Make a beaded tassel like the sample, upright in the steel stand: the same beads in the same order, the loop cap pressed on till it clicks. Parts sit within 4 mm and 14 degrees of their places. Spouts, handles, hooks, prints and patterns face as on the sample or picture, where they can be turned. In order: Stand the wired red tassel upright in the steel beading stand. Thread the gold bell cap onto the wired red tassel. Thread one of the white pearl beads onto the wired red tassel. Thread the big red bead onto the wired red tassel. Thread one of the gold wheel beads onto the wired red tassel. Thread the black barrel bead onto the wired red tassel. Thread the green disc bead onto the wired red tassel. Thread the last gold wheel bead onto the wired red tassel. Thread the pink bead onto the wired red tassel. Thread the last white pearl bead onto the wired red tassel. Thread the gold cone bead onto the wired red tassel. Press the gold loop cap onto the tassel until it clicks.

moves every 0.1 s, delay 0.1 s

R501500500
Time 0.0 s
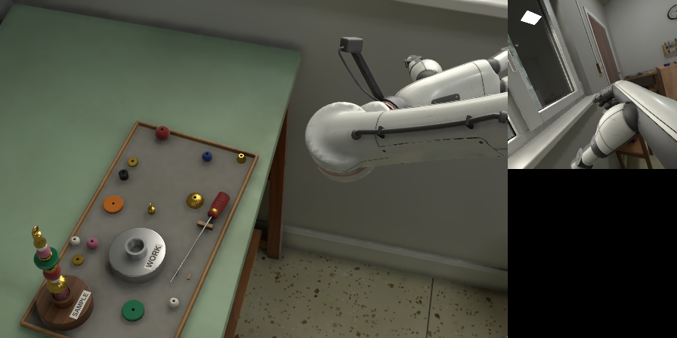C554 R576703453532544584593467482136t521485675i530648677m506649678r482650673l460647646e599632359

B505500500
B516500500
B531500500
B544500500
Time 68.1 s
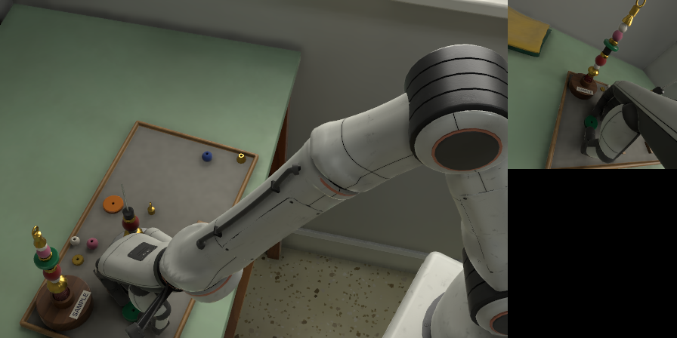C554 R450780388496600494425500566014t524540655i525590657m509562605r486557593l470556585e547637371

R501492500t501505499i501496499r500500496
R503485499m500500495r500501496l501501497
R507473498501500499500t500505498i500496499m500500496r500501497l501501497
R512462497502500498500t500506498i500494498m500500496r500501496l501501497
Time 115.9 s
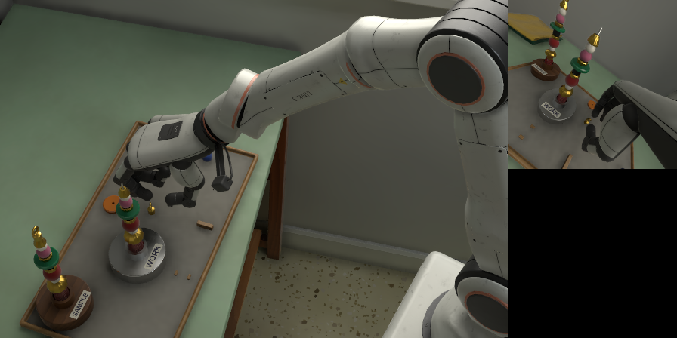C554 R457771435492600498402493518008t524545655i525588657m509562605r486557594l469556585e555637390

hold
hold
hold
hold
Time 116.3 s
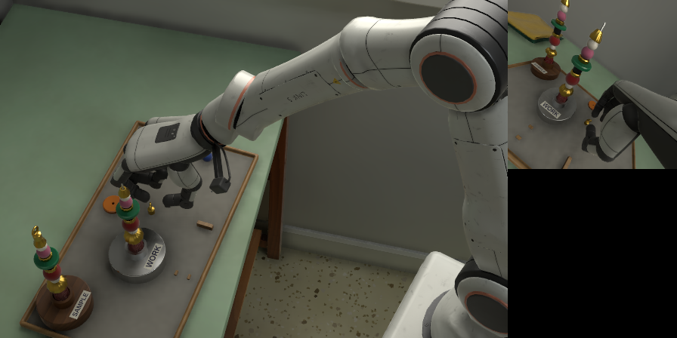C554 R456771435492600498402492517008t524545655i525588657m509562605r486557594l469556585e553637391

R499502500
R496505501
R493508501
R493510502
R496509501
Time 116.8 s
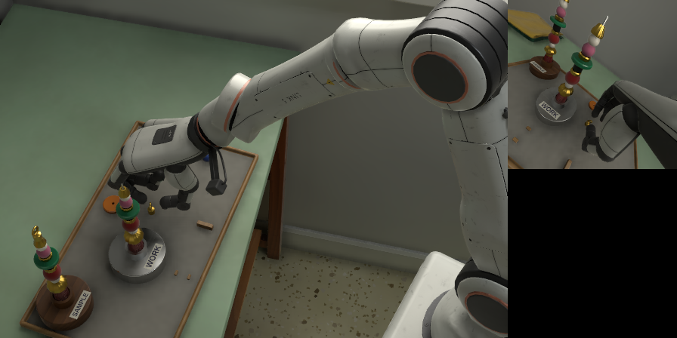C554 R455774435492600498402493517008t524545655i525588657m509562605r486557594l469556585e551639393

R498507501t500502500i500497500
R500504500t500504500i501495500
Rt500504500i501495500
Rt500504500i501494500
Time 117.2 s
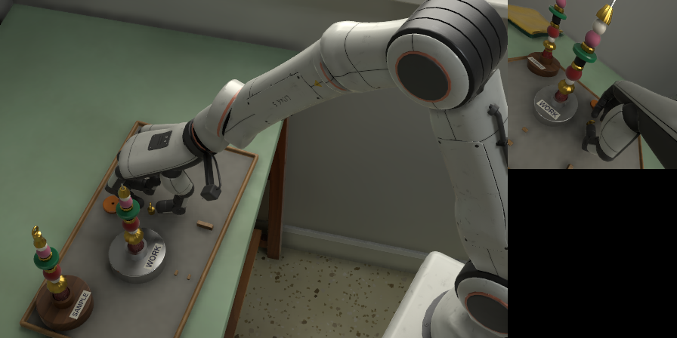C554 R453778436492600498402493517005t524547655i525586657m509562605r486557594l469556585e548641395

Ri500495500
R501498500t500503500i500494500
Rt500503500i501494500
Rt500504500i501494500
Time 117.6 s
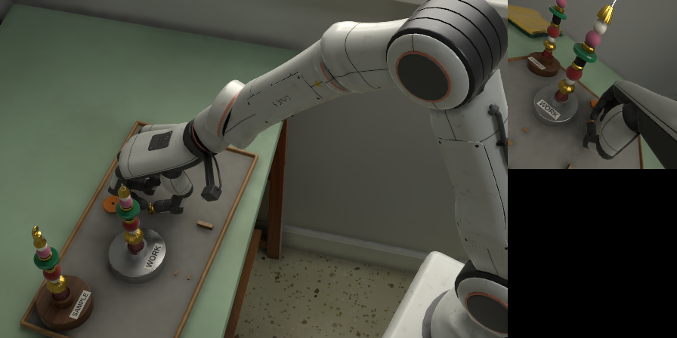C554 R453777436492600498402492517000t525551655i526580657m509562605r486557594l469556585e548640395

Rt500504500
Rt500500499i500499499
Rt501503498i501495497m500500499r500500498l501500499
Rt501507495i501491494m500500495r500500496l501501496
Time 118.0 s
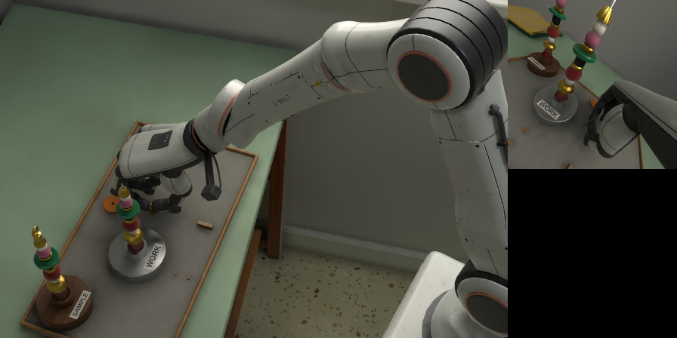C554 R453777436492600498402492517000t524554655i527576658m509562605r486557594l469556585e548640394

Rt501511495i502489494r500500496
R501498499m500500495r500500496l501501496
R501493499m500500496r500500496l501501497
R501486499m500500496r500501496l501501497
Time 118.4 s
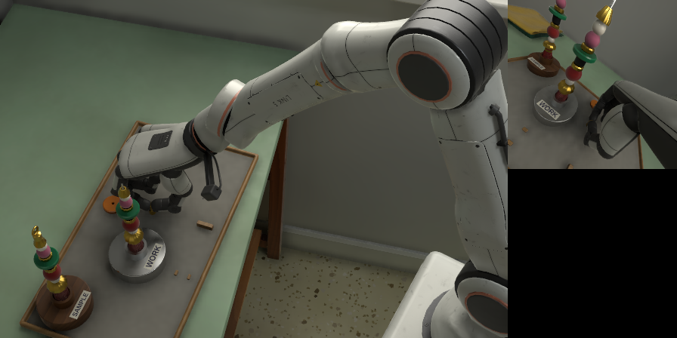C554 R453777436492600498402492518000t524555654i527574656m509562600r486557589l470557580e548640394

R501475494501500500500m500500496r500501496l500501497
R501465488m500500496r500501496l500501497
R500457484502500500500m500500496r500501496l500501497
R500454482502500499500m500500496r500501496l500501497
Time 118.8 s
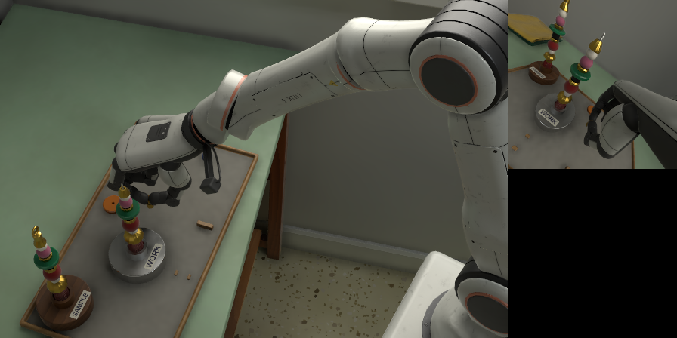C554 R453767433492600499402492518000t524555654i528574656m509562594r486558584l470558576e554637389

R500453481502500499500
R500452481502500499500m500502498r499502498l500501498
R500453481
R500452481501499499500
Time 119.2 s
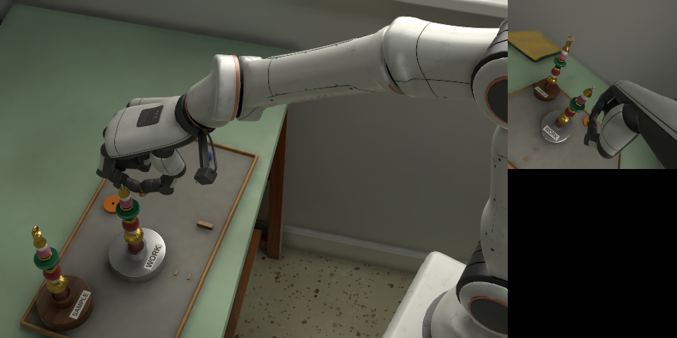C554 R453747425492600503402491518000t524555654i528574656m509562590r486559580l469559573e567632378

R500452482502499499500
R499453482502500499500
R499461484500504499500
R498468487499508499500
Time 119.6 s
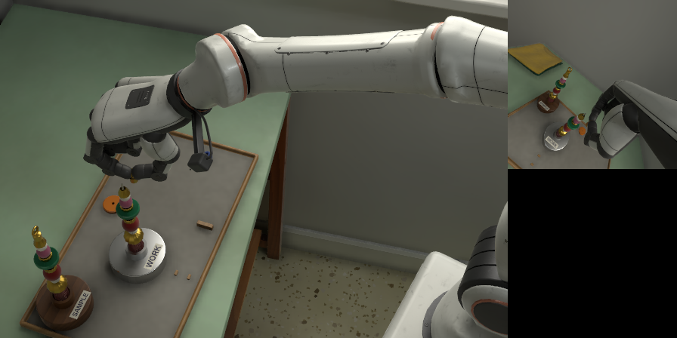C554 R452726417492600506402491517000t524555654i528574656m509564590r486560580l469560572e578630371

R497481491498512499500
R496491495497515500500
R496501498497516501500
R496505499498515501500
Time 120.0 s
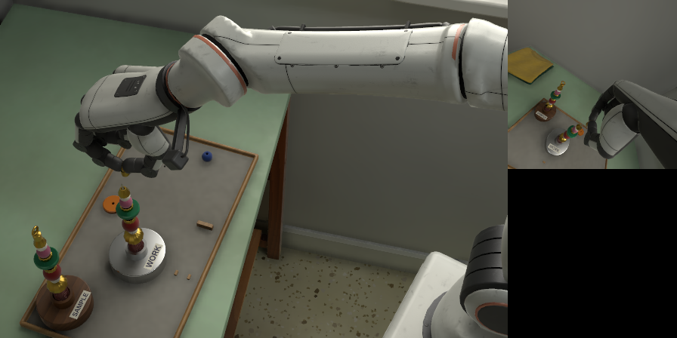C554 R451717413494600504406492534000t524555654i528574656m509564590r486560580l469560572e582630369

R498509499499511501500
R499510499499505500500
R501507500
R501502500t503510495m500500499r500501499
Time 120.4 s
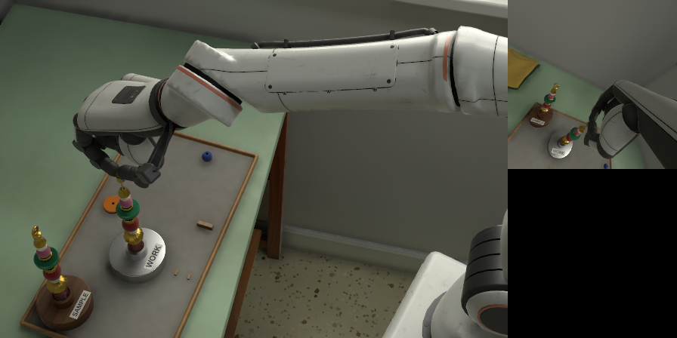C554 R450721412493600503413493549000t524555654i528574656m509564590r486560580l469560572e580630370

hold
hold
hold
R501500501
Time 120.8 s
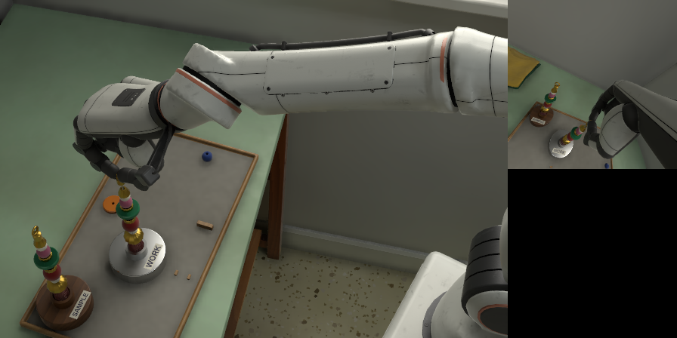C554 R450721412493600503413493549000t525555654i528574656m509564589r486561579l469560572e580630370

R501502501
R501504501
R501505501
R501506501
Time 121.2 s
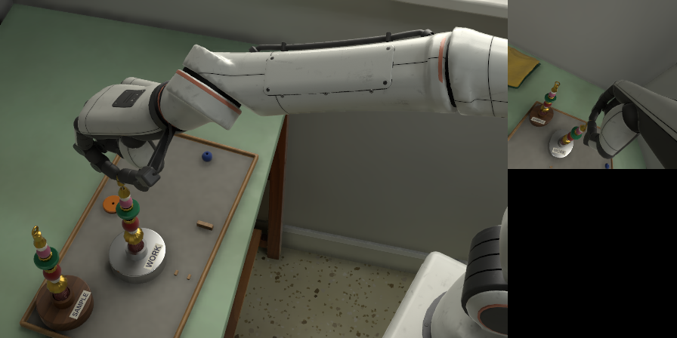C554 R450722413493600503413493549000t525555654i528574656m509564589r486561579l469560572e580630370

R501505500
R500503500
hold
hold
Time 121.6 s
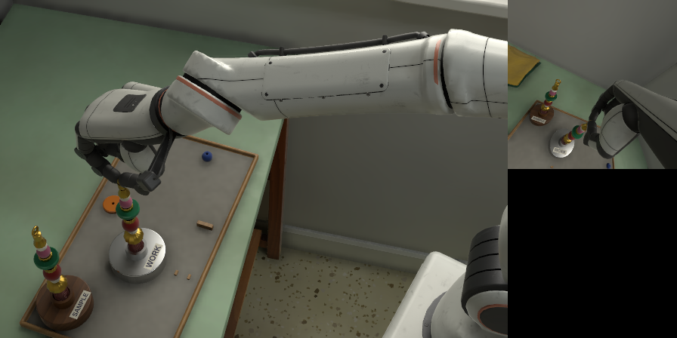C554 R450725413493600503413493549000t525555654i528574656m509564589r486561579l469560572e579630370

hold
R501502500
R501506500
R502509500
R502512500500501500500
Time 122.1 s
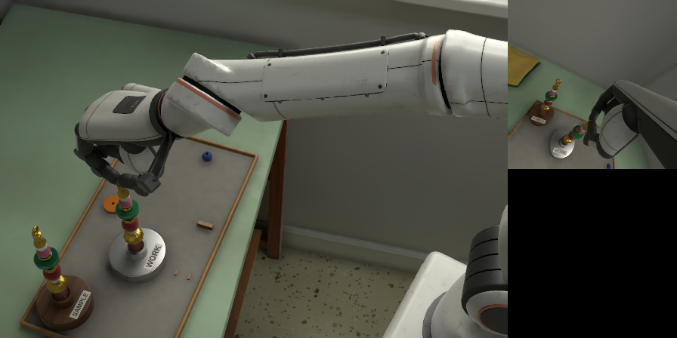C554 R449725413493600503413492549000t525555653i528574656m509564589r486561579l469560572e578630370

R502516501
R502519500t501510497
R503522500
R504524500
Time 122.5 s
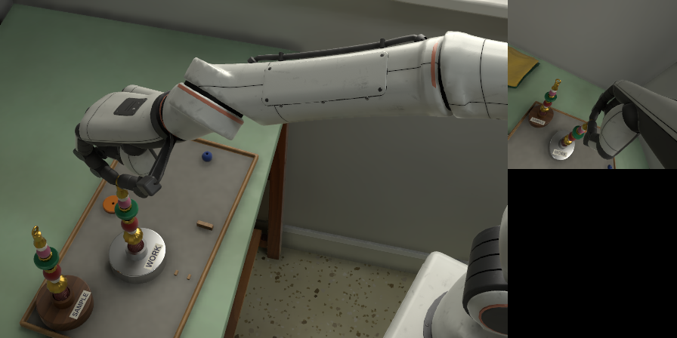C554 R449726413491600503414491549000t525555652i528574654m509564589r486561579l469560572e578630370

R504525500
hold
hold
hold
R504519501
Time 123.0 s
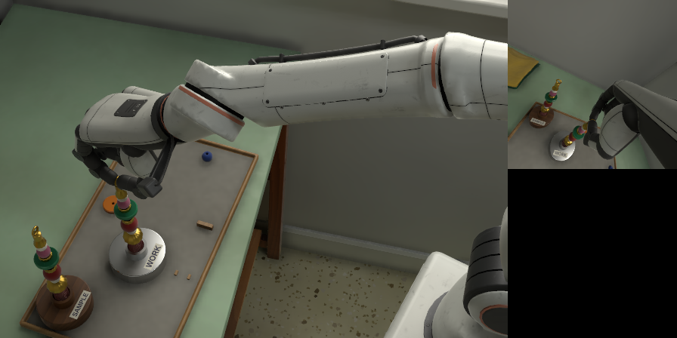C554 R449726412491600503414490549000t525555651i528575654m509564589r486561579l469560572e578630370

R504514501
R503507501
R503500501
R502496501
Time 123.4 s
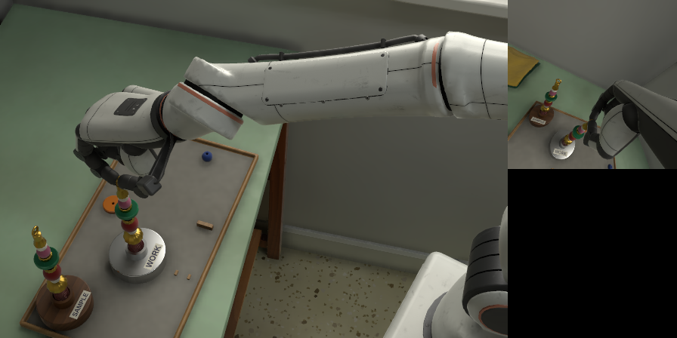C554 R449726413492600503413492549000t525555653i528574655m509564589r486561579l469560572e578630370

R501493500
R501493500
hold
hold
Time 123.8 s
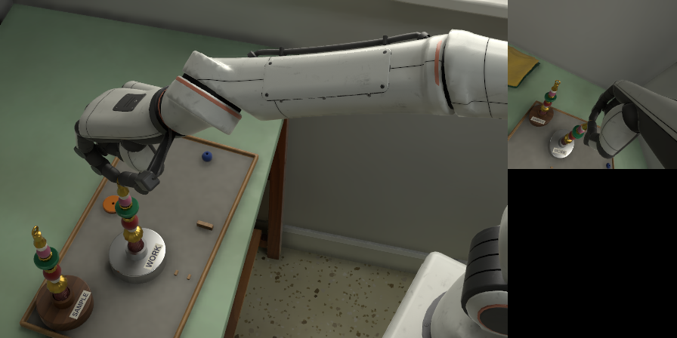C554 R450724413493600503413493550000t525555654i528574656m509564589r486561579l469560572e579630370

hold
R501501500
R501503500
R501504500
R501503500t501508497i501492496
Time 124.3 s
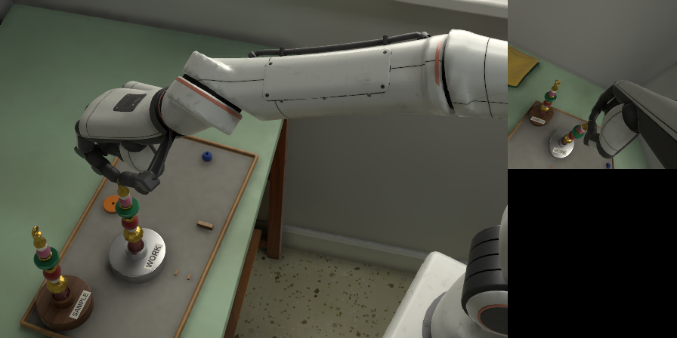C554 R450724413493600503413492550000t525555654i528574656m509564589r486561579l469560572e579630370

Rt500503499i500497499
Rt500499500i500501500
Rt500499500
Rt500498500i500502500
Rt501498499i500502499
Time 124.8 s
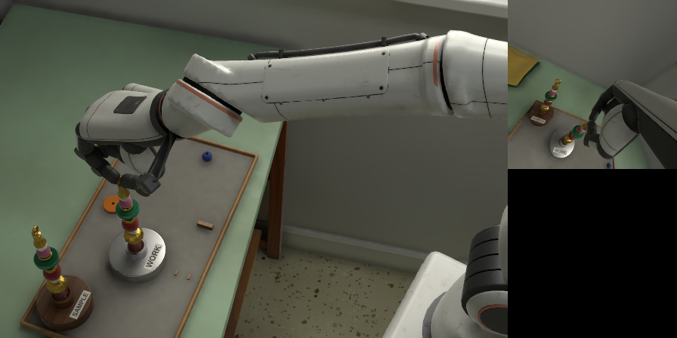C554 R450725413493600503413492550000t524553654i528576657m509564589r486561579l469560572e579630370

Rt500494500i499507499m500499503r500499502l500499502
Rt500491500i498511500m500499508r500496504l500500504
Rt500494501m500497510r500498508l500498505
Rt500498500m500499510r500499506l501497508
Rt500501500i499501500m500500508r500500504l501498505
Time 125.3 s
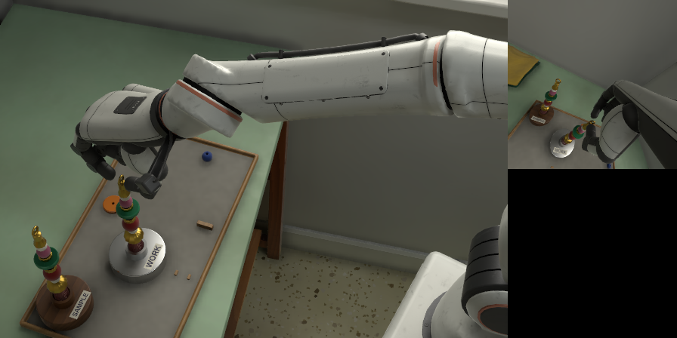C554 R450725413493600503413492550008t525545654i526586656m509562597r486557584l468559576e579630370

Rr500500503
Rr500500503l501500502
Rm500500502r500500503
Rr500500503l500500502
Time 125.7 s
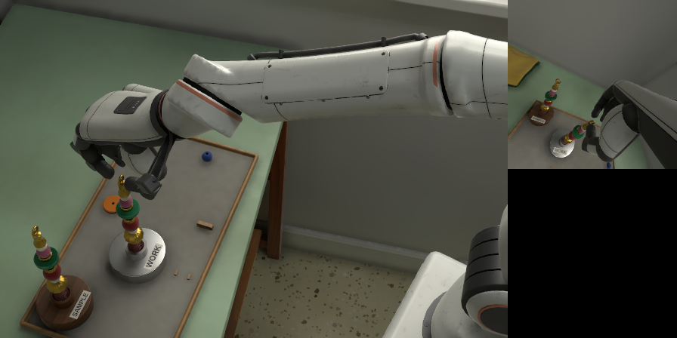C554 R450725413493600503413492550007t525546654i525588657m509562604r486558589l469557582e579630370

Rr500500503l500499502
hold
R501499501t500497500i500503500l501499501
R504498506
R507497511499500501500
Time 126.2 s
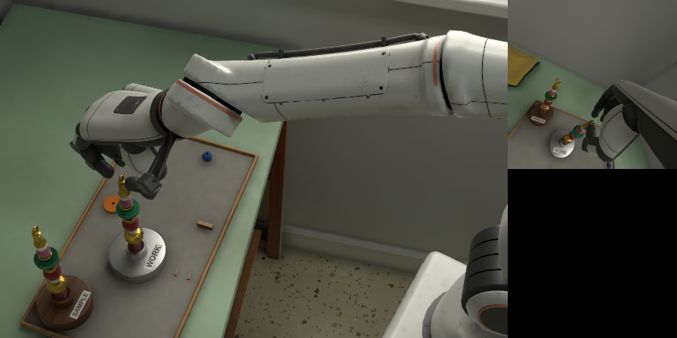C554 R450725413493600503413492550010t525544654i525589657m509561606r486557593l470555585e579630370

R510494516495502502500t499493500i499506500
R512491519491504504500t499488501i498511500
R511490518489506506500t495485510i497515510
R510491515487507508500t497486517i498516520
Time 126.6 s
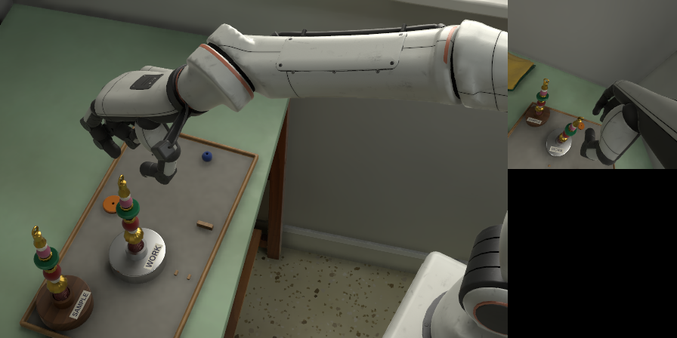C554 R454722419489599494416494554024t523534655i523599657m509562606r486557593l470555585e581630369

R508492513487507508500t499487518i499511517
R508491513487507508500t503491511
R508491512487507508500t501495505i500505503
R508492512487507509500t501499501
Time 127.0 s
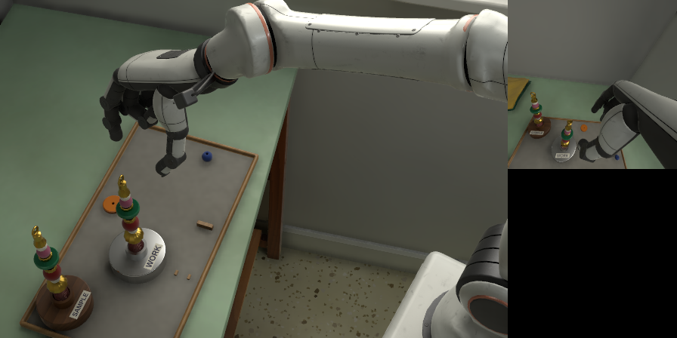C554 R456719424475594476423496563048t523518676i522613677m509562606r486557593l470555585e583630368

R508493512488507510500t502497501
R508493512488508510500t499498500
R508492511488508510500
R508492511489508510500
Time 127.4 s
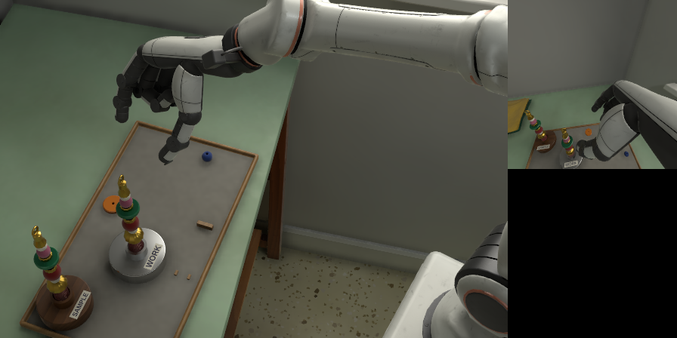C554 R459715429459584463431497572052t523516677i522618678m509562606r486557593l470555585e584630367

R508492512489508510500
R507493511489507510500
R506494510491506510500
R505496507494505508500
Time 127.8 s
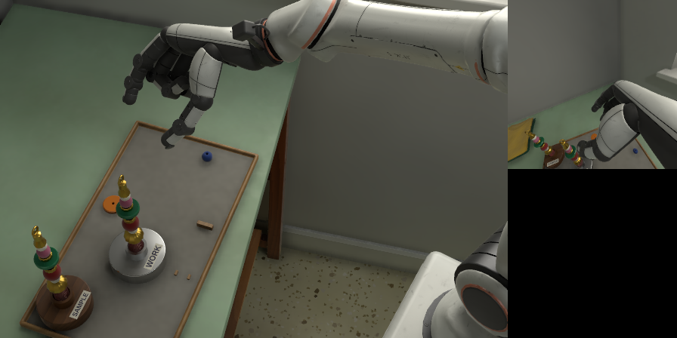C554 R461711433443569456439500579052t521516677i522618678m509562606r486557593l470555585e584630366

R503497504497503504500
hold
hold
hold
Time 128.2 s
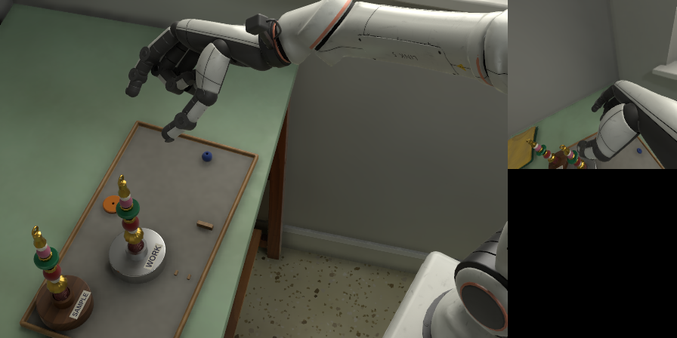C554 R461710435437564456442500582052t521516677i522618678m509562606r486557593l470555585e584630366

hold
hold
hold
hold
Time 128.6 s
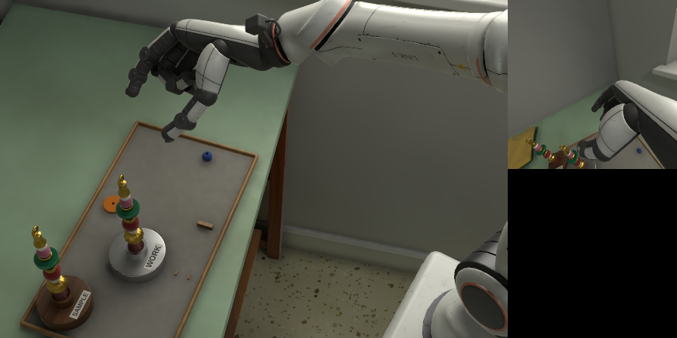C554 R461710435438564456442500582052t521516677i522618678m509562606r486557593l470555585e584630366

hold
hold
hold
hold
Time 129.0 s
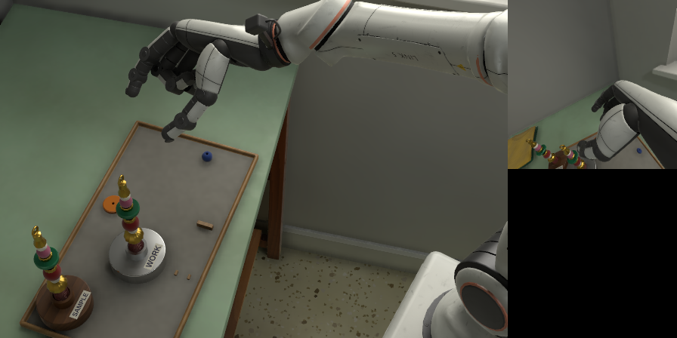C554 R461710435438564456442500582052t521516677i522618678m509562606r486557593l470555585e584630366

done
